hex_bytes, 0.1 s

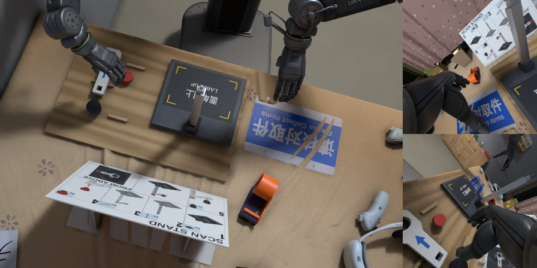R -169 1032 501, -5 99 -16, 97 1 -24, 54, tips 12 6 104, 18 73 106, 3 72 105, -10 73 102, -23 75 92. L 287 927 447, 0 100 0, 8 0 100, 81, tips 13 10 103, 18 -89 104, 3 -90 105, -11 -90 102, -24 -88 86. Base. Camera 1164, 9 95 30, 100 -9 0

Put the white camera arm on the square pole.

80479689480486281A54F800800800800800800800800800800800800800800800800800800800800800000800800800800800800800800800800800800800800800800800800
